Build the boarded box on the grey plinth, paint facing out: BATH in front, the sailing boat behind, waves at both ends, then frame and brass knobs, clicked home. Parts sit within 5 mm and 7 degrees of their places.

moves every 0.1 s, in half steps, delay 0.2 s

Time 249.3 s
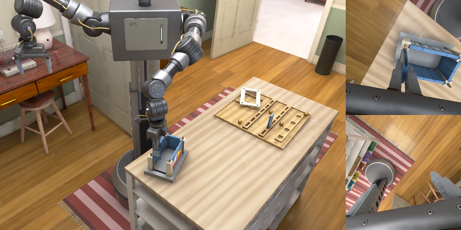C537 R356677554500600500401500487110e335591611 L493740505500600500537500593008e524645553

L500554500
L500570500498500499500e487556502
L499570502e487562502
L497556501
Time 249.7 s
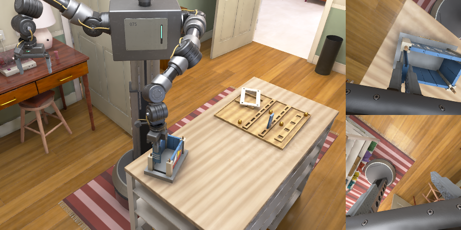C537 R356677555500600500401500487110e335591611 L493747505500600500537500593008e523649553

L500542500
L499538502
L499536502
L499532502
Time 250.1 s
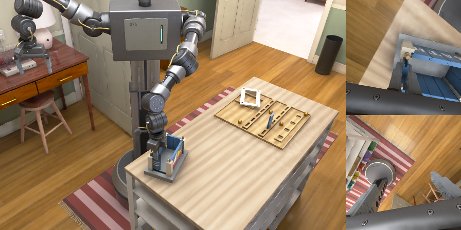C537 R356677554500600500401500487110e335591611 L492758505500600500537500593008e520660554

L500526500
L500520500
L500514500
hold
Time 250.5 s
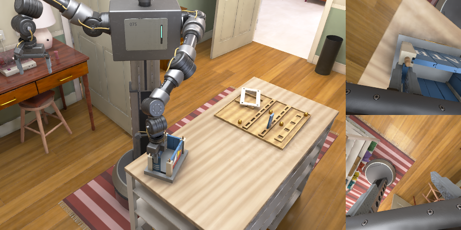C537 R356677554500600500401500487110e335591611 L492764505500600500537500593008e518665555

hold
hold
L500504500500500500527
hold
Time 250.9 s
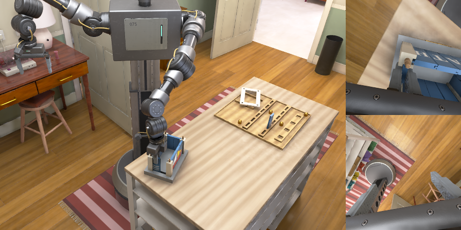C537 R356677555500600500401500487110e335591611 L492764505500600499537500593008e518666556

hold
hold
L501502498
hold
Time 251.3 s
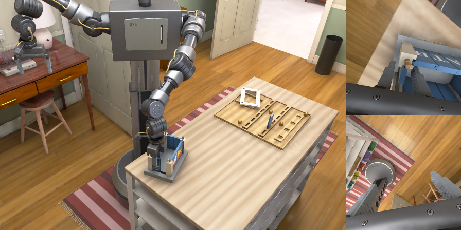C537 R356677554500600500401500487110e335591611 L492765506500600499537500593035e518666556

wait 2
L500498500
L502482501
L505462503
L520442510
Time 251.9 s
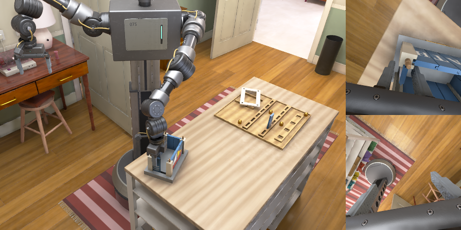C537 R356677554500600500401500487110e335591611 L492765505500600499538500593035e517666556

L536430521
L563436535502496501500
L583454548502492501500
L597476555502488501500
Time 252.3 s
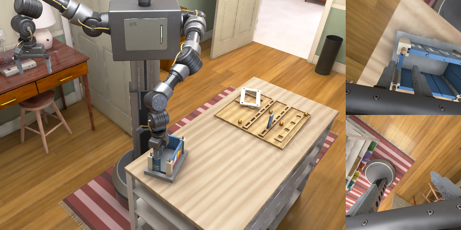C537 R356677554500600500401500487110e335591611 L495754507501600499538501593035e527655553

L603490558502484501500
L603500558502478501500
L600504559500474500500
L600506559500474500500
